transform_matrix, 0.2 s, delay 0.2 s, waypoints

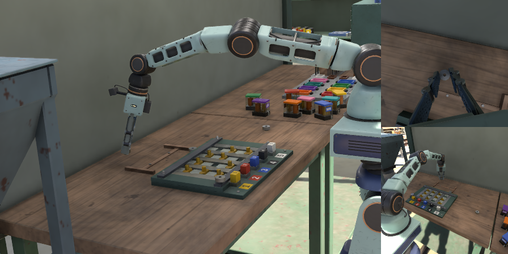R 777 174 950, 25 14 -96, 48 -88 0, 29. Base. Camera -335 1634 1539, 49 -83 -28, -87 -49 -6
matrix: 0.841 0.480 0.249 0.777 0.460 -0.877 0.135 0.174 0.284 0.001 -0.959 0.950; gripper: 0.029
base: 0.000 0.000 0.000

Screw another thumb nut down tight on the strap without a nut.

matrix: 0.413 0.903 0.123 0.712 0.867 -0.431 0.251 0.207 0.280 0.003 -0.960 0.970; gripper: 0.000
